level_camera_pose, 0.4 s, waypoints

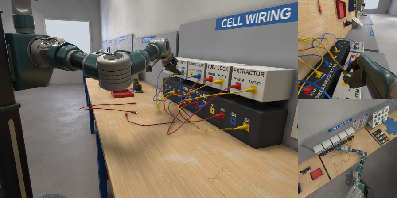R 153 124 1004, 75 61 24, -30 -1 95, 0, tips 15 38 124, 16 60 126, 7 45 62, -10 43 56, -22 42 51. Base. Camera 339, 0 25 97, 100 -1 0
R538531501575561524470499595000t500500500i500500500m500500500r500500500l500500500 B500500500

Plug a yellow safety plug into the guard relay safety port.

R542531502576561523471499596000t502522491i504476489l501499501
